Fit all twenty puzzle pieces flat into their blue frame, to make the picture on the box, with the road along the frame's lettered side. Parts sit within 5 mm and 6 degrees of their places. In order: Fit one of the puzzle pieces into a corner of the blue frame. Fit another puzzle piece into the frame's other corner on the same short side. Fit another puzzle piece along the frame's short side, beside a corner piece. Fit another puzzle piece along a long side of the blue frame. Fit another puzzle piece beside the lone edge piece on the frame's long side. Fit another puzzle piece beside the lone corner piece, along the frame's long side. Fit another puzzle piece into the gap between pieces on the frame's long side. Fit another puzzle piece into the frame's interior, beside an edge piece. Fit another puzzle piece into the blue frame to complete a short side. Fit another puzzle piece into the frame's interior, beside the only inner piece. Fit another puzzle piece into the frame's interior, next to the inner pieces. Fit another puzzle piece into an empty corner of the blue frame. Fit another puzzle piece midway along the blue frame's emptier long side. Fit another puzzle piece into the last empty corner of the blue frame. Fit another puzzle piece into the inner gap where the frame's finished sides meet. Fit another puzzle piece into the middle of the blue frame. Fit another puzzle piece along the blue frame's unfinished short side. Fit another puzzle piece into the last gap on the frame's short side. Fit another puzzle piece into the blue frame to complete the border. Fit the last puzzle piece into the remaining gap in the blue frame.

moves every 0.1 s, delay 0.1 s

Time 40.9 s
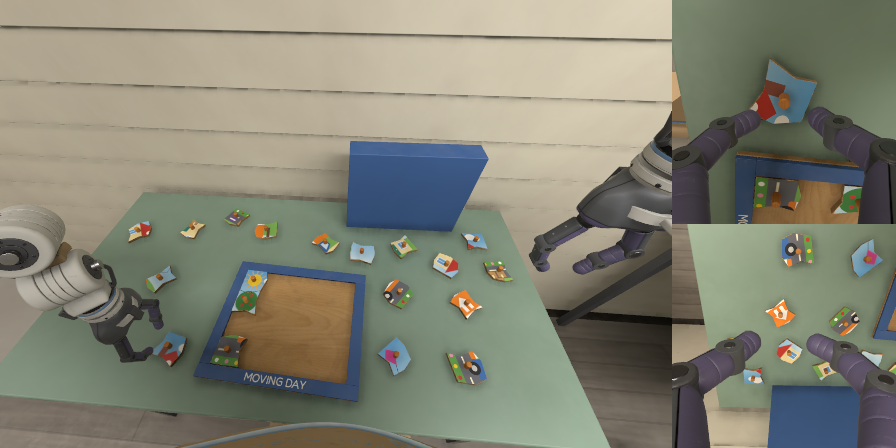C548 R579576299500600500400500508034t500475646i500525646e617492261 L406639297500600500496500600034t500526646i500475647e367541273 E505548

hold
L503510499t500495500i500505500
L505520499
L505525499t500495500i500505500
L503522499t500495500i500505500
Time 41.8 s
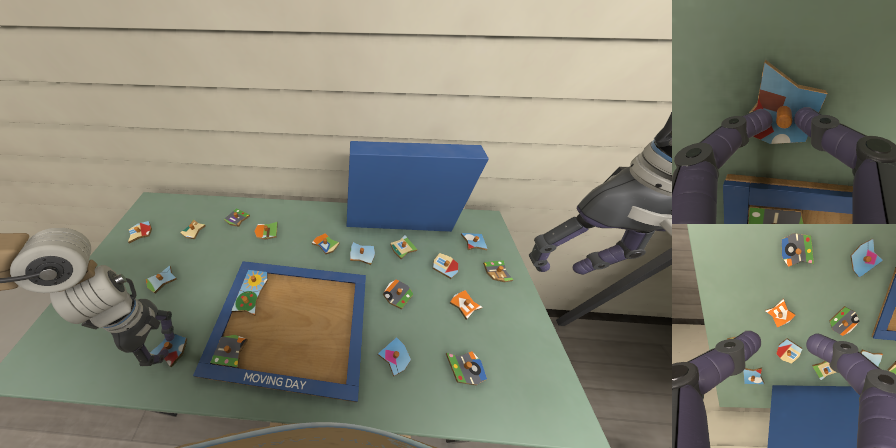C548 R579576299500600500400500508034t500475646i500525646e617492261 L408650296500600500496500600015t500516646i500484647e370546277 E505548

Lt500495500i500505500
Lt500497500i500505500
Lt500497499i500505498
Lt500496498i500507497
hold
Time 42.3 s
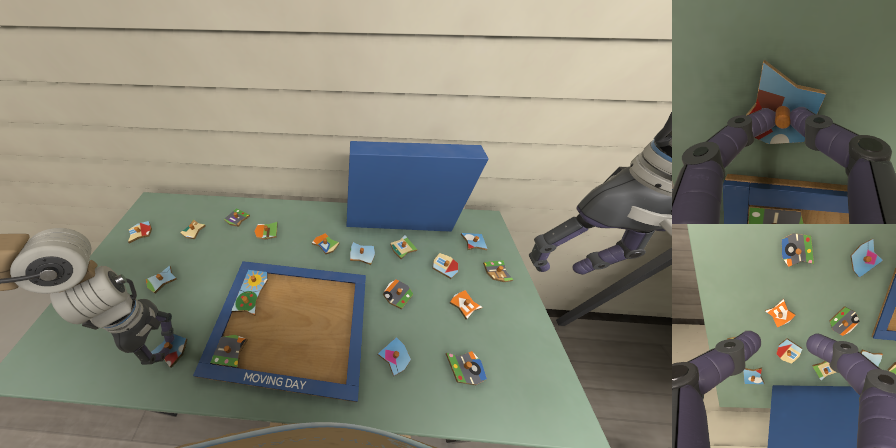C548 R579576299500600500400500508034t500475646i500525646e617492261 L408650296500600500496500600009t500512647i500487648e370546277 E505548

Lt500494498i500509497
Li500508497
hold
L500498499
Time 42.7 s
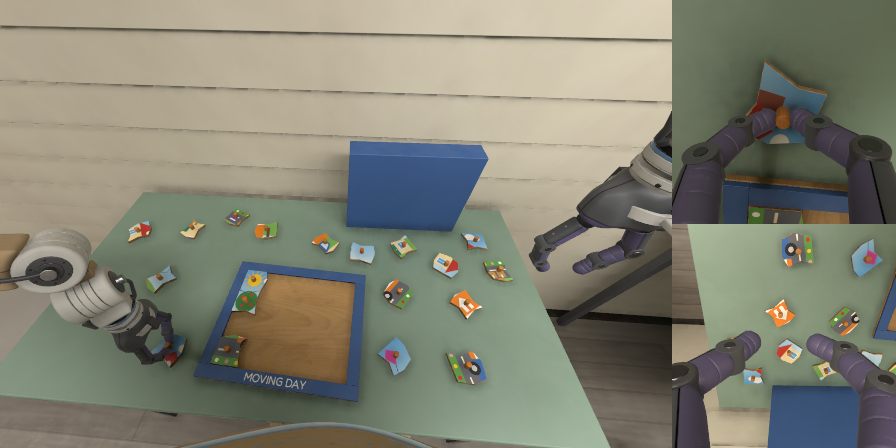C548 R579576299500600500400500508034t500475646i500525646e617492261 L408650296500600500496500600008t500512646i500488647e370546277 E505548

L500493499
L501486500501499500500
L506479502501495500500
L513476506500489500500
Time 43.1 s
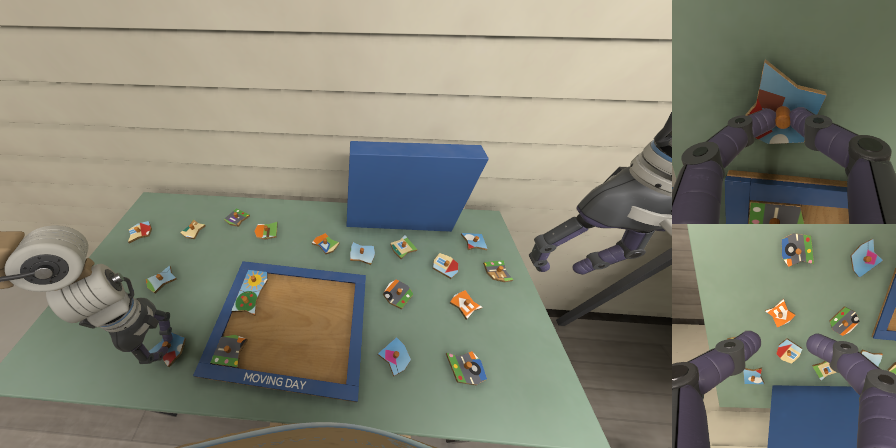C548 R579576299500600500400500508034t500475646i500525646e617492261 L408648297500600500495500600008t500512646i500488647e370545276 E505548

L526478513500478500500
L538482519500468500500e527494536
L544489522500462500500e535497541
L542495521499463500500e536500537
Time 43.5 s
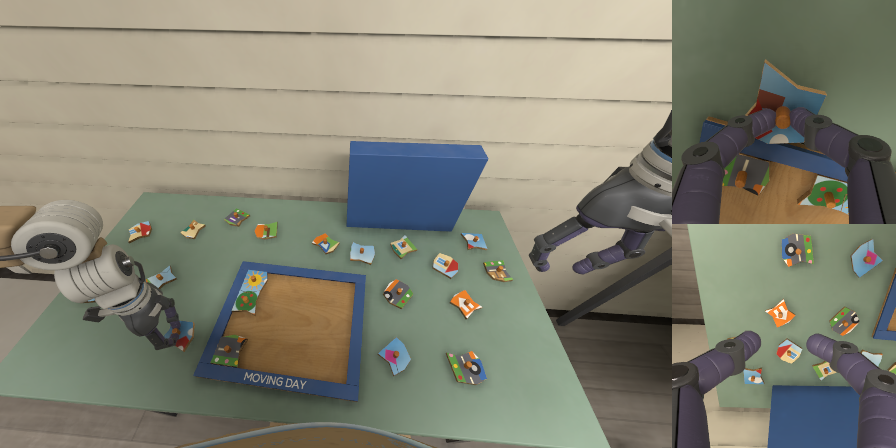C548 R579576299500600500400500508034t500475646i500525646e617492261 L417640302500600501468499595008t500512646i500488647e375543284 E505548

L532499515499472500500
L521498510500482499500
L509498503501492499500
hold
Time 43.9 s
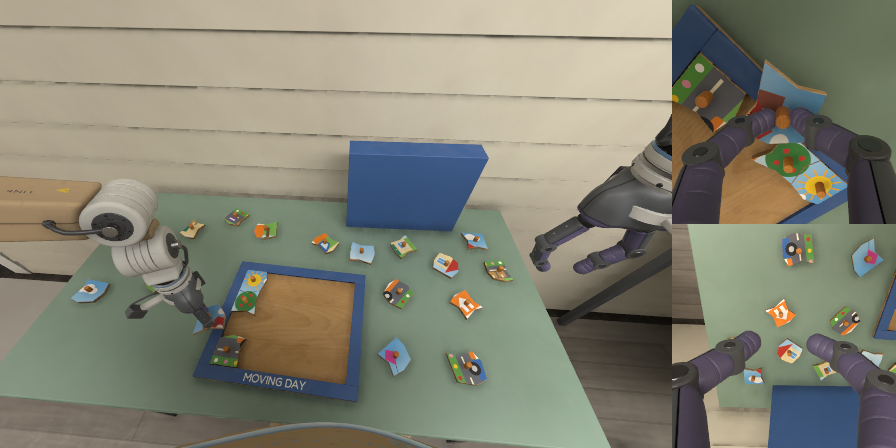C548 R579575299500600500400500508034t500475646i500525646e616492260 L430639308500600500433500574008t500512646i500488647e386543294 E505548

L500499499
L500499500500500500500
hold
hold
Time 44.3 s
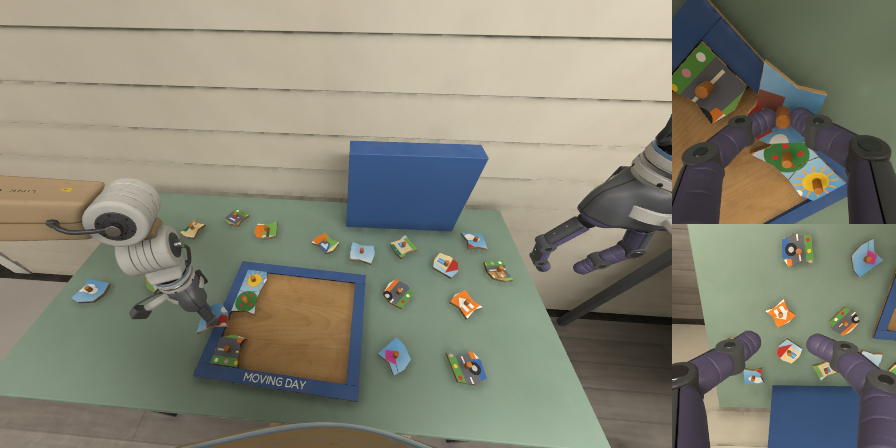C548 R579575299500600500400500508034t500475646i500525646e616492261 L431639309500600501431500572008t500512646i500488647e387543295 E505548

B500500499
B500499492
B501498480
B501496465
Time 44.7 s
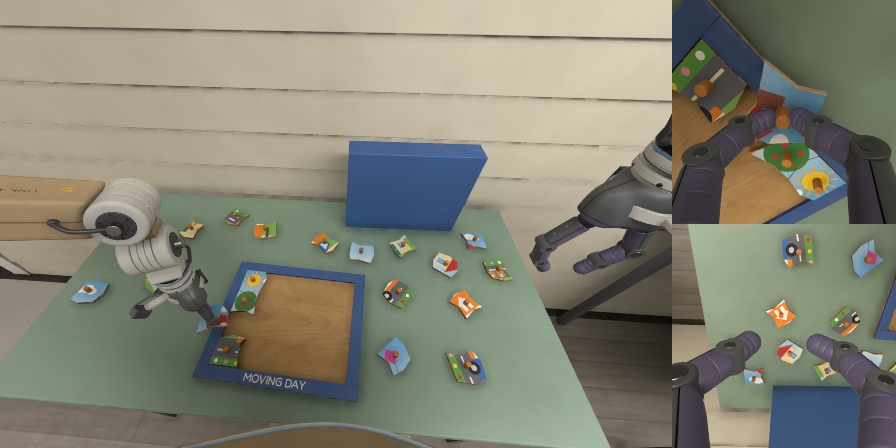C548 R579575299500600500400500508034t500475646i500525646e617492261 L431639309500600500431500572008t500512646i500488647e387543295 E505548

B501494452
B501493440
B501492431
B502492425
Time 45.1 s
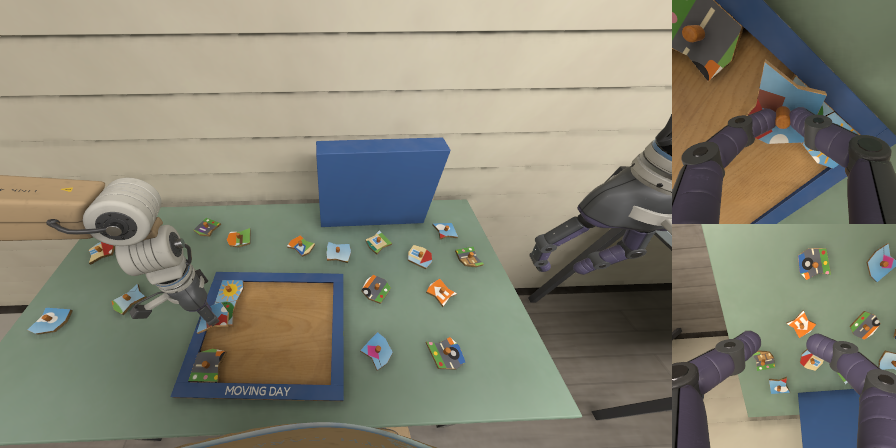C548 R579575299500600500400500508034t500475646i500525646e617492261 L431639309500600500431500572008t500512646i500488647e387543295 E505548

B502492423
B501491424
B501491429
B501493437
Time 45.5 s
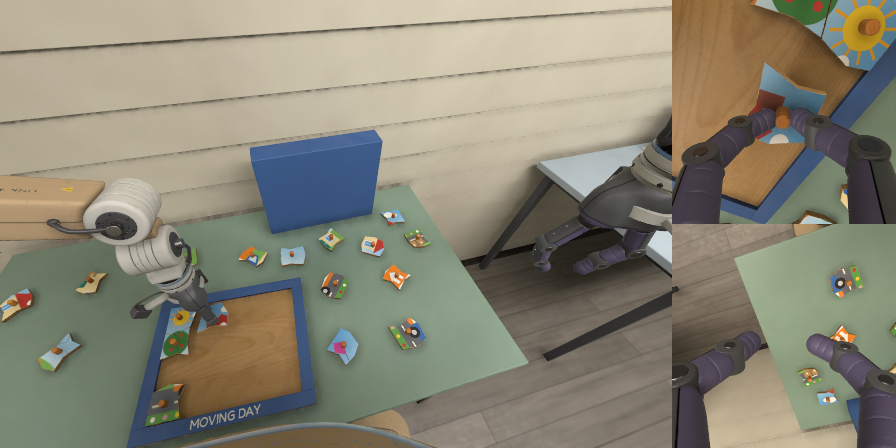C549 R579575299500600500400500508034t500475646i500525646e617492260 L431639309500600500431500572008t500512646i500488647e387543295 E505548

B501494447
B501495458
B501497475
B500499488
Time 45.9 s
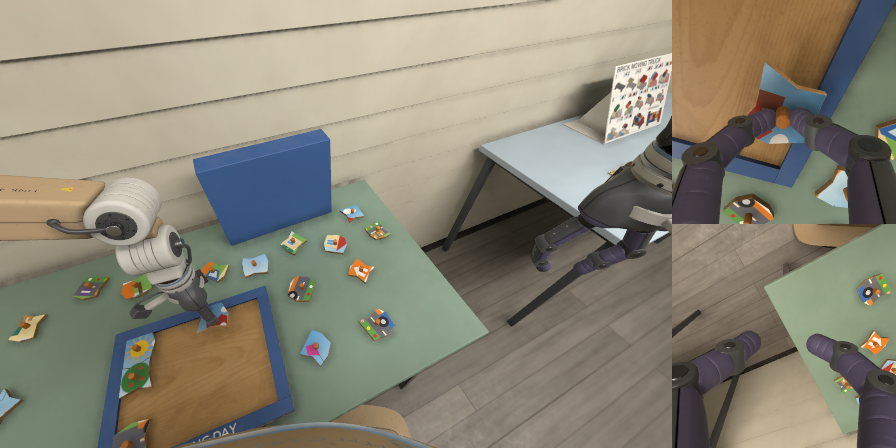C548 R579575299500600500400500508034t500475646i500525646e616492261 L431639309500600500431500572008t500512646i500488647e387543295 E505548

hold
hold
hold
hold
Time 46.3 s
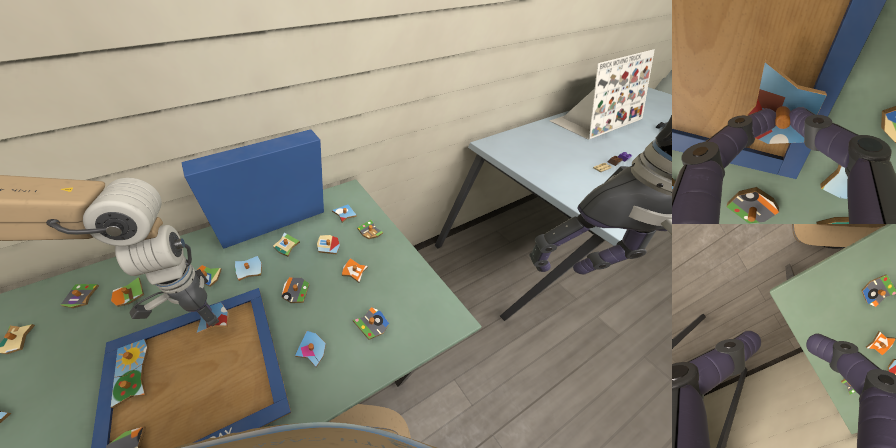C548 R579575299500600500400500508034t500475646i500525646e617492261 L431639309500600500431500572008t500512646i500488647e387543295 E505548

hold
E503500
E522503
E551506
E581510
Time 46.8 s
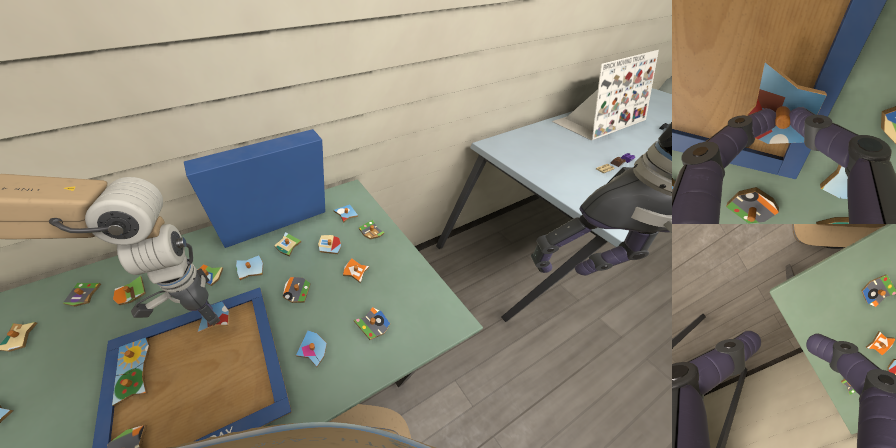C549 R580575298500600500400500510034t500475646i500525646e617492259 L433639310500600500432500573008t500512646i500488647e388543297 E506548

E596512
E588511
E560507
hold
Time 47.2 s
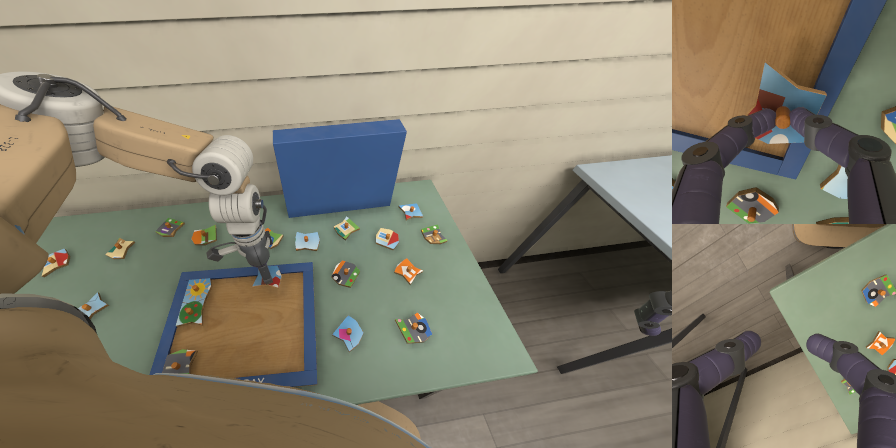C551 R598575268500600500410500543034t500475646i500525646e620491219 L464638329500600500461500592008t500512646i500488647e417542332 E525551

hold
hold
hold
hold
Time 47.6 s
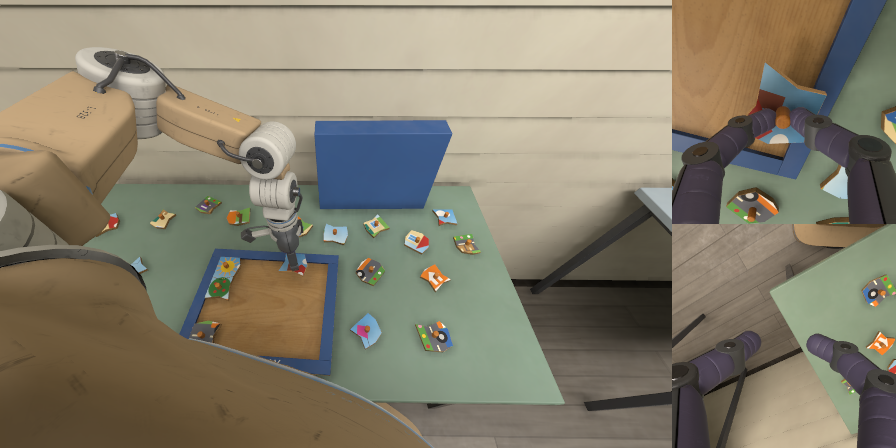C552 R602574257500600500415500552034t500475646i500525646e618491206 L474638333500600500471500596008t500512646i500488647e428542340 E531552

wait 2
L499501499
L498503499
L498505498
L498505498
L498505498
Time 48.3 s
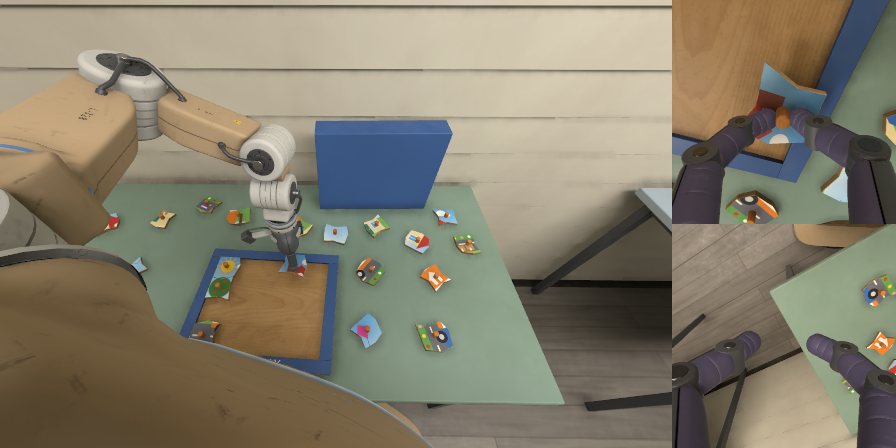C552 R602574257500600500415500552034t500475646i500525646e618491206 L474639333501600500471500596008t500512646i500488647e428543340 E531552

L498504498
L498504498500501500500
L498504499
L499505499
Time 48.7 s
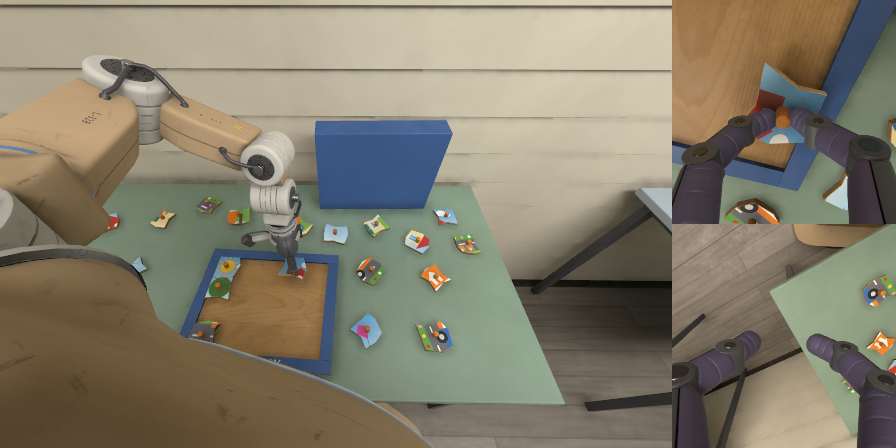C552 R602574257500600500415500552034t500475646i500525646e618491206 L473642332500600500472500596008t500512646i500488647e428544340 E531552

L499505499
L499505499
L499504499
L500504499
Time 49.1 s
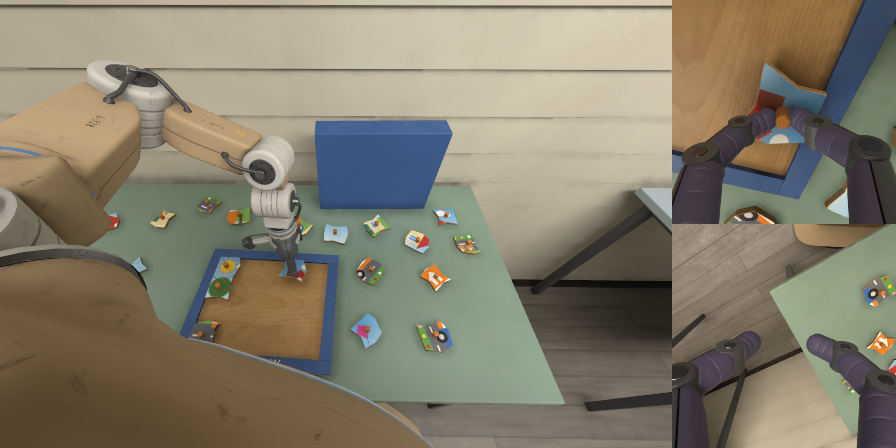C552 R602574257500600500415500552034t500475646i500525646e618491206 L473644332500600500472500596008t500512646i500488647e428546340 E531552

L500504500
L500504500
L500503500
hold
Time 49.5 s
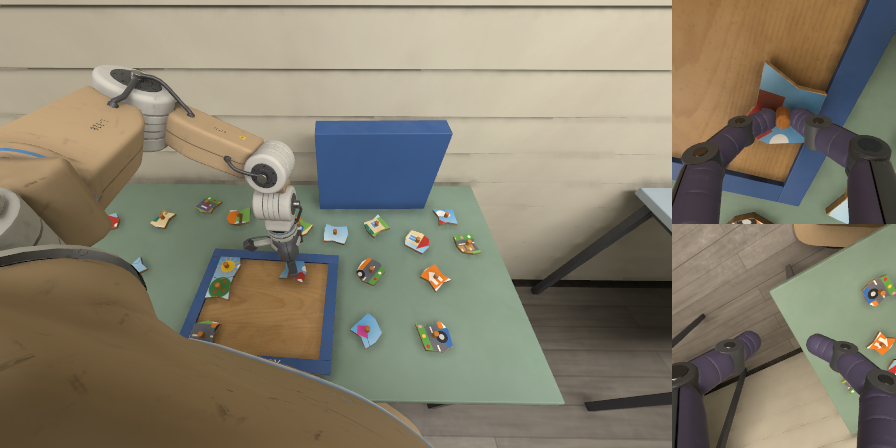C552 R602574257500600500415500552034t500475646i500525646e618491206 L473646332500600500472500596008t500512646i500488647e429547340 E531552

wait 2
Lt500496499i500505499
Lt500499500i500501500
Lt500502500i500498500
Lt500504500i500496500
Lt500508499i500492499
Lt500513499i500488499
